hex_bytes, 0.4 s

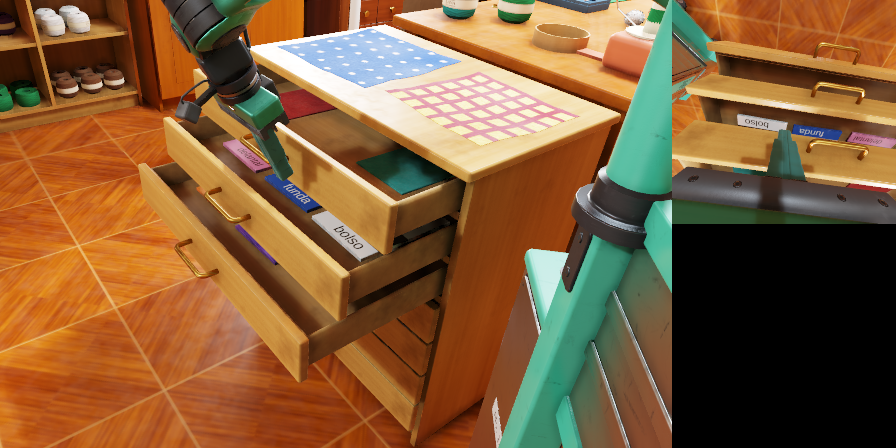R -64 443 785, 34 91 26, -61 0 79, 0. Camera 668, 3 57 82, 100 -5 0

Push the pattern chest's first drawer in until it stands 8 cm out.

73D7F0858800800800FF1
